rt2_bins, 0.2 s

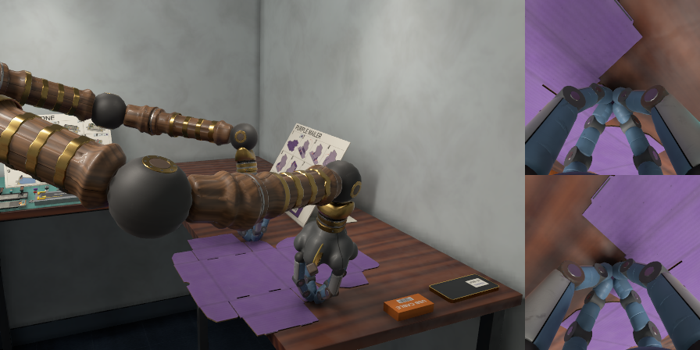R 803 -330 22, 2 26 -97, 5 96 26, 6, tips 0 -12 179, 12 -1 179, 0 13 179, -13 0 179. L 825 35 22, -2 -25 -97, 6 97 -25, 6, tips 0 13 179, 13 1 179, 0 -13 179, -12 1 179. Base. Camera 259 -1126 538, 44 86 -25, 89 -45 1

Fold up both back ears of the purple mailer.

0 128 133 128 128 128 128 250 128 128 128 128 128 128 128 128 128 128 128 128 128 122 128 128 128 128 250 128 128 128 128 128 128 128 128 128 128 128 128 128 128 128
